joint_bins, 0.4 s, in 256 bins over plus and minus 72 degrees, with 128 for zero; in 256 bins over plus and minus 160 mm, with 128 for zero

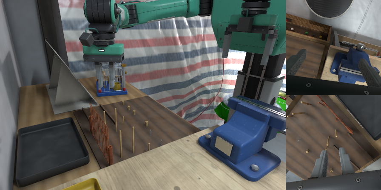R joints 78 26 -80 79 -101 92 2, 679 -131 195, -1 0 -100, 76 -65 -1, 24. L joints 86 34 -81 142 -87 97 -72, 323 101 282, 0 0 -100, 0 100 0, 110. Torso joints 749. Base. Camera 911 373 387, -55 -74 -39, -81 59 2

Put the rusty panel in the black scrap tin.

131 108 124 99 128 124 69 57 128 128 128 128 128 128 128 255 128 128 128 128
